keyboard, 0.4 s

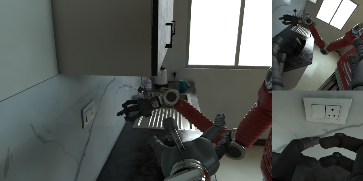R -77 406 1013, -95 30 -4, -4 -1 100, 0, tips 0 0 147, 18 11 108, -18 11 108, -18 -11 108. L 110 243 470, 20 7 98, 90 -41 -15, 126, tips 18 74 147, 18 -74 147, -18 -74 147, -18 74 147. Camera 799, 0 28 96, 100 1 0

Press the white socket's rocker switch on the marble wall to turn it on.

R> a51 f9 w7 l2
